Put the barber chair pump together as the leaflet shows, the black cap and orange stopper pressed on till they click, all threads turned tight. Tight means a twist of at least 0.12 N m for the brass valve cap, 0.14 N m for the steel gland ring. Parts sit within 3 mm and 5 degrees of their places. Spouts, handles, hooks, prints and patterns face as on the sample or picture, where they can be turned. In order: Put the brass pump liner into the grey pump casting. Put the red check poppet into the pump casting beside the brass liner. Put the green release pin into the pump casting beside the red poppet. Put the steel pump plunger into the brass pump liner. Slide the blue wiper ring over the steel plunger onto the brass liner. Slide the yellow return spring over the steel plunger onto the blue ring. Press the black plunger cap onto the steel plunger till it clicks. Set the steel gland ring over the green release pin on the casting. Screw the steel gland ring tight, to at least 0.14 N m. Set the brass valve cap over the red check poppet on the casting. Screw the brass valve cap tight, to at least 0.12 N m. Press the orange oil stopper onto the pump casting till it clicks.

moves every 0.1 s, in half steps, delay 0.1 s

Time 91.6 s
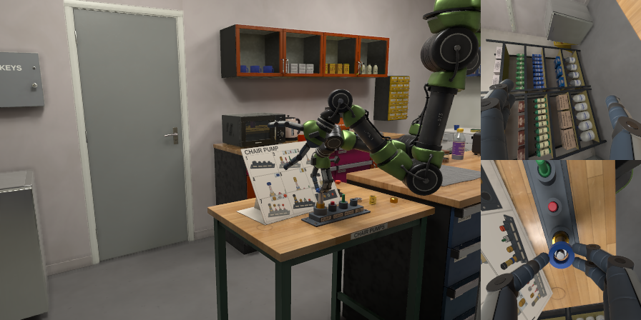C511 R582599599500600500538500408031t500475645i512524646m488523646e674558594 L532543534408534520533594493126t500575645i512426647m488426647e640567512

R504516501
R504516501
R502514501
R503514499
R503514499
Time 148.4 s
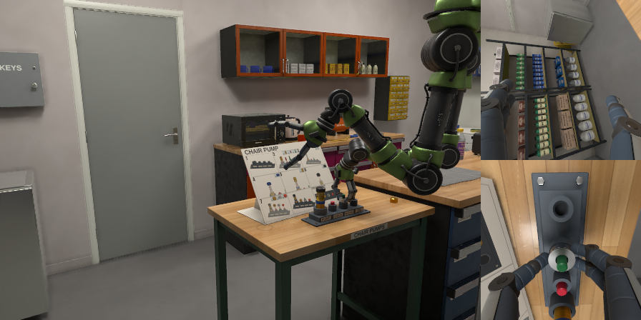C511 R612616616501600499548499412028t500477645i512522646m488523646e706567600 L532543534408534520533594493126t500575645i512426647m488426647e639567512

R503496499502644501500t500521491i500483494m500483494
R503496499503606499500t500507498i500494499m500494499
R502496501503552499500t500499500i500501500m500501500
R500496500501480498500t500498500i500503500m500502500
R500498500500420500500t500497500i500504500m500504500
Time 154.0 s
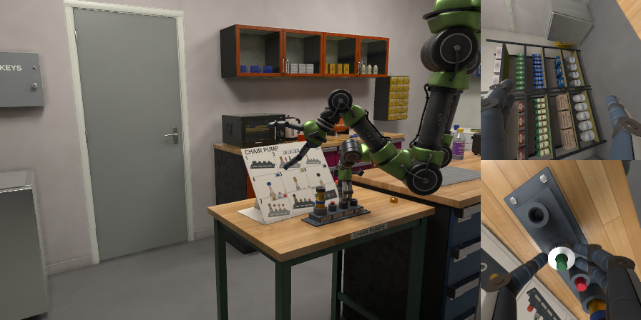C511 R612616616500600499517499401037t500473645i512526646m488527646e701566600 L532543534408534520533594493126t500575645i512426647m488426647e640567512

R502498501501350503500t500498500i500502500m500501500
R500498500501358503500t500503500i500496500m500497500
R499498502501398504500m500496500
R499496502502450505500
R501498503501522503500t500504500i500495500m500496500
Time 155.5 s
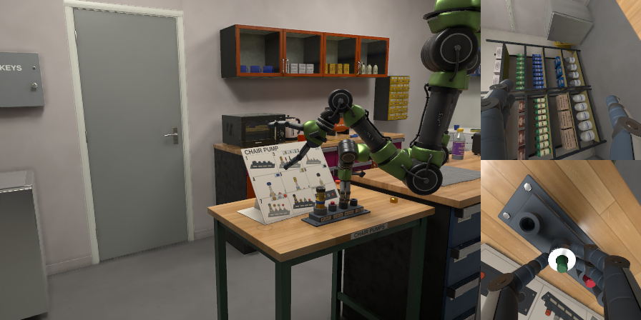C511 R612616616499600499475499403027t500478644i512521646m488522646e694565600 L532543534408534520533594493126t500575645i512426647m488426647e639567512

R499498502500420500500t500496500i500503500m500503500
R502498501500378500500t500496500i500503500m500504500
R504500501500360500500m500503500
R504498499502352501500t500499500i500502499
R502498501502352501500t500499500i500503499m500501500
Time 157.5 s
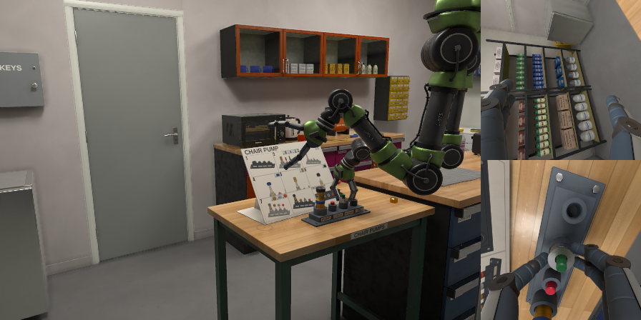C511 R612616616501600499571499429030t500475646i512522647m488523647e711567600 L533543534408534520533594493126t500575645i512426647m488426647e639567512

R501498503504650501500t500528487i500481493m500480492
R502498501502650501500t500526488m500481493
R502496501502642501500t500519492i500486495m500485495
R502496501502604501500t500506498i500495499m500495499
R502496501503552499500t500499500i500501500m500501500
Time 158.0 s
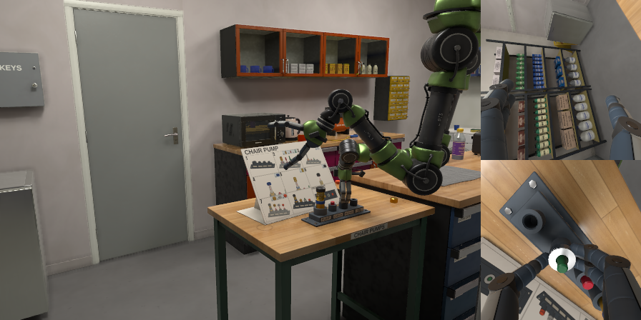C511 R612616616500600499481499402027t500478644i512521646m488522646e697566600 L532543534408534520533594493126t500575645i512426647m488426647e639567512

R500498500503480499500t500497500i500502500m500502500
R500498500500420500500t500497500i500503500m500503500
R500498500500378500500t500496500i500503500m500504500
R502498501500360500500t500495501i500505500m500505500
R502498501502352501500
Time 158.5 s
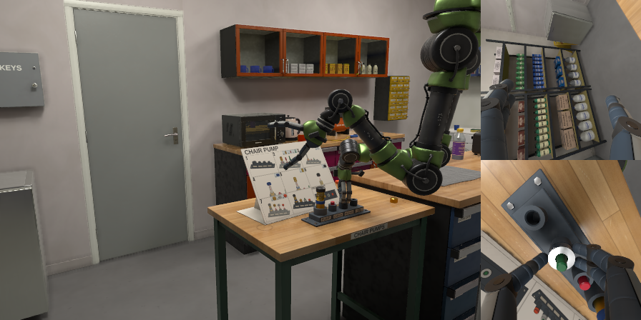C511 R612616616501600499507499400036t500473645i512525646m488526647e698566600 L532543534408534520533594493126t500575645i512426647m488426647e639567512

R502498501501352503500
R502498501501350503500
R500498500501358504500t500504500i500496500m500495500
R499498502501398504500t500505500i500490500m500491500
R499496502501450504500t500505500i500494500m500495500
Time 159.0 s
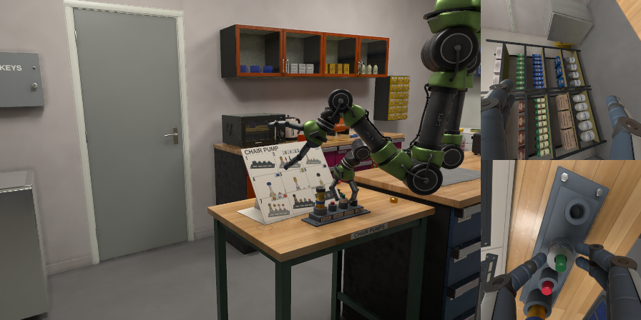C511 R612616616501600500587499450038t500472646i512527646m488527647e711567600 L533543534408534520533594493126t500575645i512426647m488426647e639567512

R501498503501522503500t500505500i500495500m500495500
R502498501500580500500t500505500i500501500m500499500
R502498501500620500500t500505499i500496499m500496499
R502498501500640500500t500516494i500488496m500487496
R502498501502648501500t500525489i500480493m500480493
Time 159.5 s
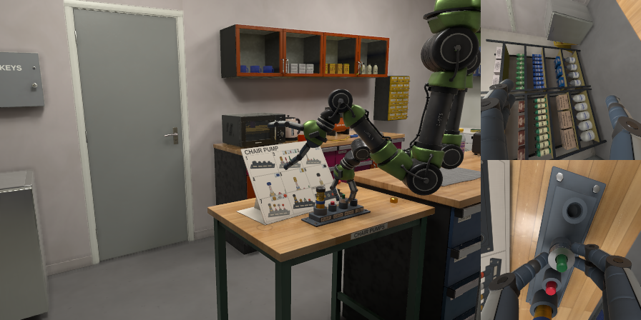C511 R612616616501600499571499429030t500476646i512522646m488523647e711567600 L532543534408534520533594493126t500575645i512426647m488426647e639567512

R502498501504650501500t500526488i500480493m500479492
R502496501504652501500t500525489
R504496501503644499500t500519493i500485495m500484495
R502496501503604499500t500506498i500495499m500495499
R502496501503552499500t500499500i500501500m500501500
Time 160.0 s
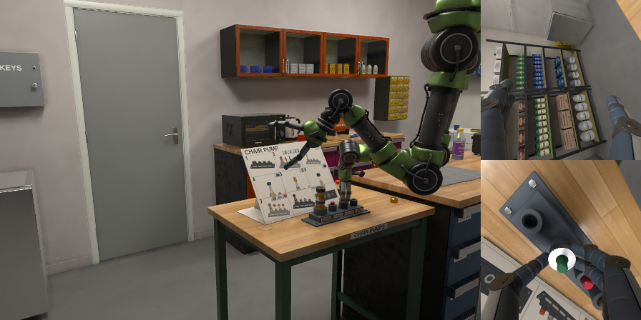C511 R612616616499600499481499402027t500478645i512521646m488522647e697566600 L533543534408534520533594493126t500575645i512426647m488426647e639567512

R502498501503480499500t500498500i500502500m500502500
R502498501500420500500t500497500i500503500m500503500
R502500501500380500500t500496500i500504500m500504500
R502498501500360500500t500494500i500505500m500505500
R502498501500352500500t500496500
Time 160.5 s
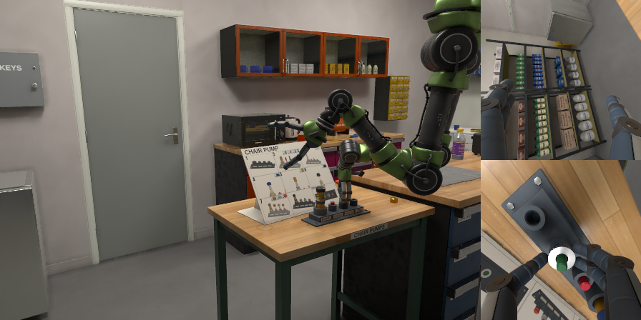C511 R612616616500600499507499400036t500473645i512526647m488526647e698566600 L532543534408534520533594493126t500575645i512426647m488426647e639567512

R502498501500350500500
R500498500501350503500
R500498500501358504500t500503501i500496500m500495500
R499496502502398505500t500510501i500490500
R499496502502450505500t500510500i500495500m500494500
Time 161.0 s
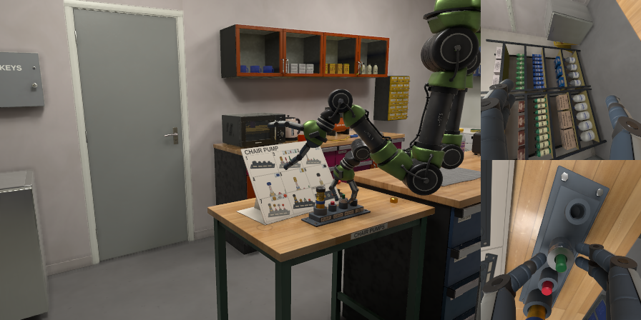C511 R612616616502600499587498450039t500471646i512527647m488527647e711567600 L532543534408534520533594493126t500575645i512426647m488426647e639567512

R501498503501522503500t500506500i500495500m500494500
R504500501500580500500t500502499i500499499m500499499
R504500501500620500500t500511496i500491497m500492497
R502498501502640501500t500521492i500485495m500486495
R502498501502648501500t500527488i500481494m500482494
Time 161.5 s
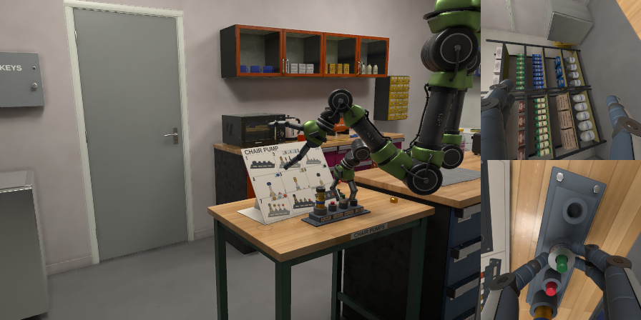C511 R612616616501600499571499429029t500477646i512522646m488522646e711567600 L532543534408534520533594493126t500575645i512426647m488426647e639567512

R502496501502650501500t500527487i500481493m500481493
R502496501502652501500t500526488
R502496501502644501500t500520492i500485495m500485495
R502496501504606499500t500507498i500495499m500495499
R500498500500488500500t500499500i500501500m500499500
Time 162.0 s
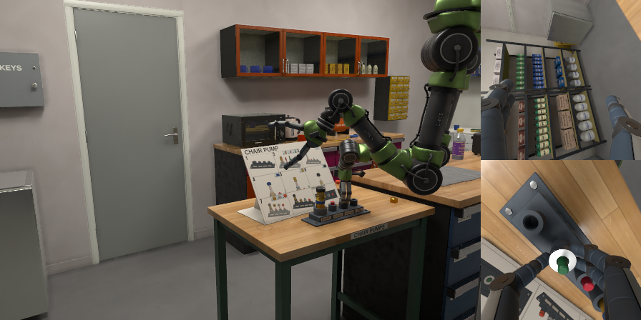C511 R613616616500600499482499402027t500479645i512520646m488524646e697566600 L533543534408534520533594493126t500575645i512426647m488426647e639567512

Rt500497500i500504500m500500499
Rt500497500i500504500m500502500
Rt500496500i500504500m500504500
Rt500495500i500505500m500505500
Ri500503500m500503500
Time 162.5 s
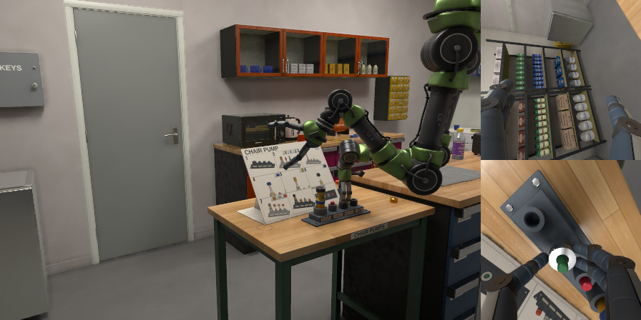C511 R612616616500600499496499400036t500473645i512526646m488527646e697566600 L532543534408534520533594493126t500575645i512426647m488426647e639567512

R503498499
R501496498502502501500
R501496498504480501500
R501496498502436501500
R503498499502392501500
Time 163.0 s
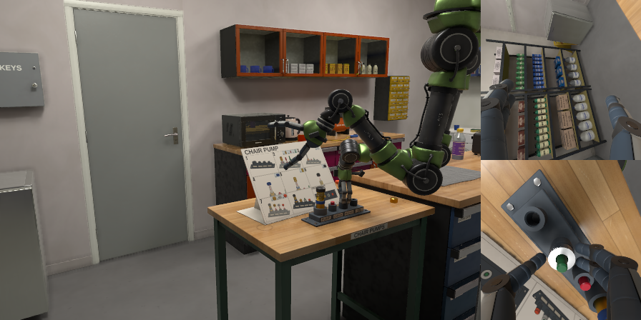C511 R612616616500600500500500400042t500470645i512528646m488529646e698566600 L532543534408534520533594493126t500575645i512426647m488426647e639567512

R503498499499362502500
R502498501501376503500t500507500i500493500m500492500
R501496503501418503500t500511500i500489500m500489500
Rt500511500i500489500m500489500
R502498501501488503500t500504498i500498499m500498499
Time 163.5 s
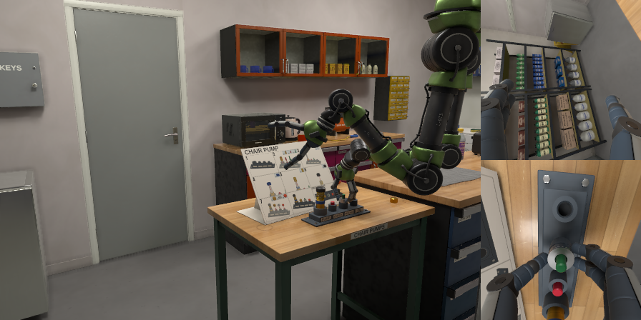C511 R612616616500600500566500425030t500475646i512522646m488522647e709567600 L533543534408534520533594493126t500575645i512426647m488426647e639567512

R500500500499506502500t500514494i500492496m500491496
R502500501499520502500t500524488i500483492m500482492
R503498499500532500500t500525488i500481493m500480492
R503496499500540500500t500526488i500479493m500478492
R503496499500542500500
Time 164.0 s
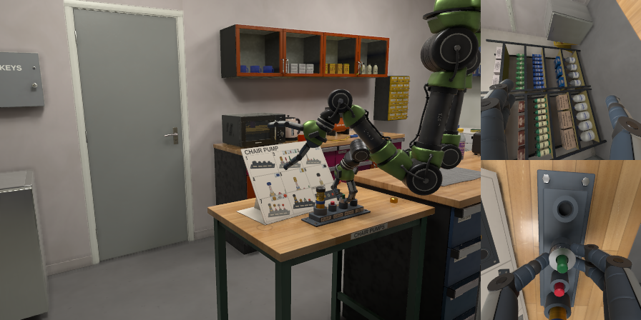C511 R612616616500600500560500420026t500478644i512521645m488522646e709567600 L532543534408534520533594493126t500575645i512426647m488426647e639567512

R503498499500498500500
hold
hold
hold
hold
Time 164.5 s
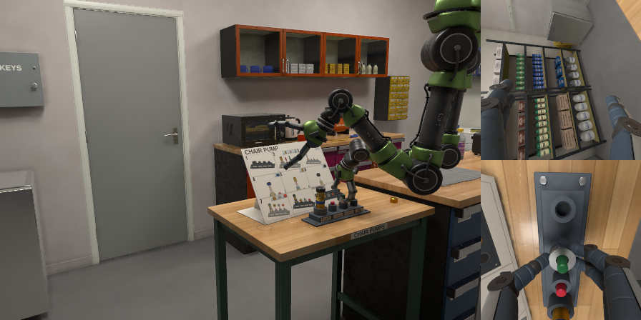C511 R612616616500600499559499419026t500478644i512521646m488522646e708567600 L533543534408534520533594493126t500575645i512426647m488426647e640567512

R503500499500506500500
R503500499500510500500
hold
hold
R501498498501504503500
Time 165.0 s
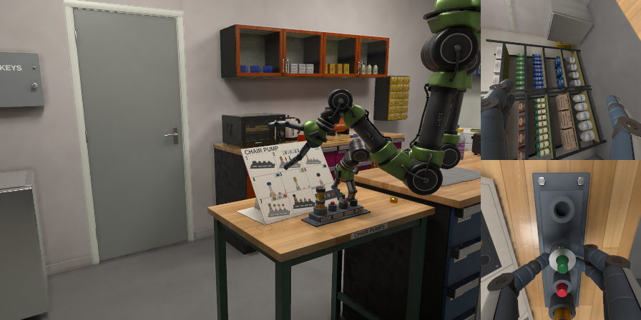C511 R612616616501600499556499417026t500478644i512521646m488522646e708567600 L533543534408534520533594493126t500575645i512426647m488426647e639567512

hold
hold
hold
R501498498500504500500t500520493i500485495m500482494
Rt500507498i500495498m500494498
Rt500499500i500501500m500501500
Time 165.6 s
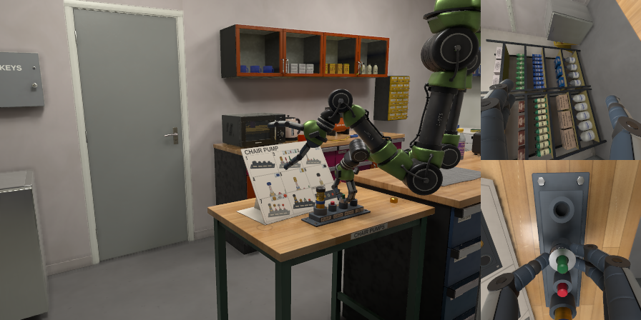C511 R612616616500600500556500417027t500478644i512521646m488523646e708567600 L533543534408534520533594493126t500575645i512426647m488426647e639567512

Rt500498500i500502500m500502500
Rt500497500i500503500m500503500
Rt500497500i500504500m500504500
Rt500492500i500509500m500506500
Rt500494501
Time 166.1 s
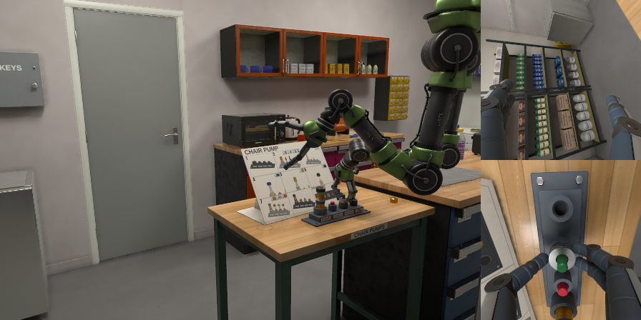C511 R612616616500600500555500416036t500474644i512525646m488527646e707567600 L532543534408534520533594493126t500575645i512426647m488426647e639567512

Ri500505500
R504498499t500498501m500502500
R504494499
R503486499
R503468499
R508450503500504500500
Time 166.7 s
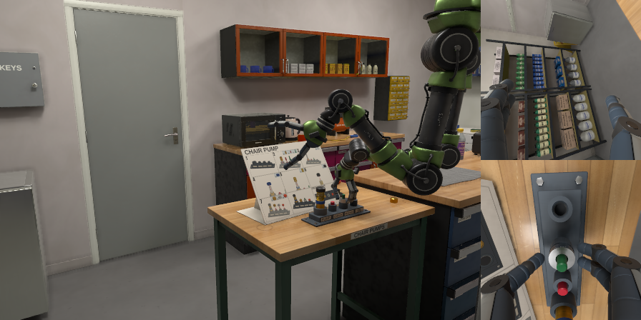C511 R612615616500600500554500416047t500467645i512531646m488531646e708567600 L532543534408534520533594493126t500575645i512426647m488426647e639567512

R527440514500512500500
R552442527500522500500t500501500i500499500m500499500
R579464540500534500500
R599486551500544500500
R607502556500550500500
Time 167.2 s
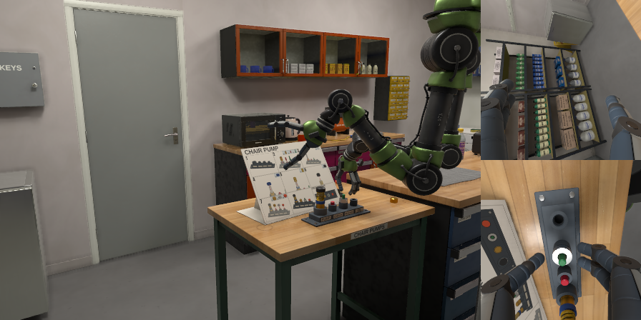C511 R617606619500600500547500412046t500468645i512531646m488531646e711567600 L532543534408534520533594493126t500575645i512426647m488426647e639567512

R607510556500552500500
R606514554500552500500
R602516553500552500500
R599516551501552498500
R596516548501554498500
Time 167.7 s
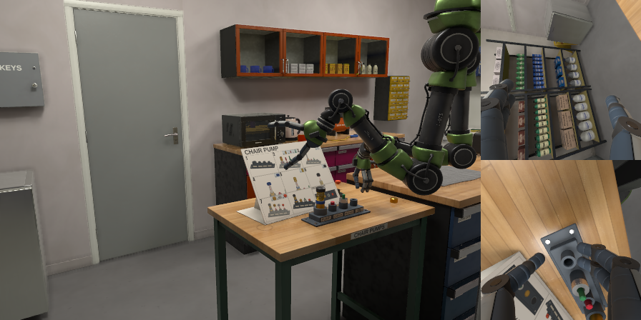C511 R637608630499600499515499401046t500468645i512531646m488531646e724567598 L533543534408534520533594493126t500575645i512426647m488426647e639567512

R592516547503554499500
R589516544503554499500
R586516545503552499500
R583514542501552498500
R581514541500552500500
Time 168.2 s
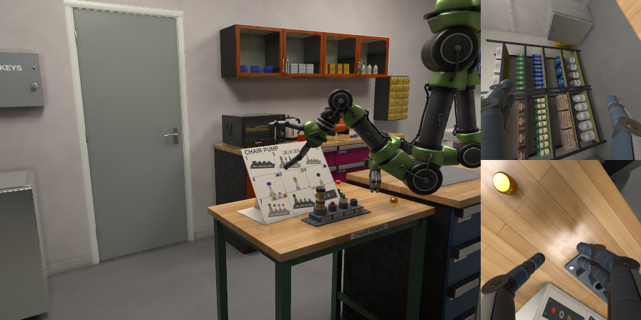C511 R655611639499600500479500402046t500468645i512531646m488531646e732565594 L533543534408534520533594493126t500575645i512426647m488426647e639567512

R579514540500552500500
R577514540500552500500
R575514539501552498500
R574514536501552498500
R574516536501552498500
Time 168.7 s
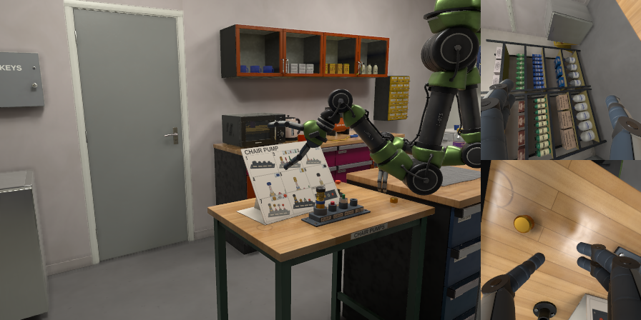C511 R669614647499600500447499415046t500468645i512531646m488531646e734564588 L533543534408534520533594493126t500575645i512426647m488426647e639567512

R572518536500552500500
R570520535500552500500
R563524531501546498500
R550524526501538498500
R533518516503524499500
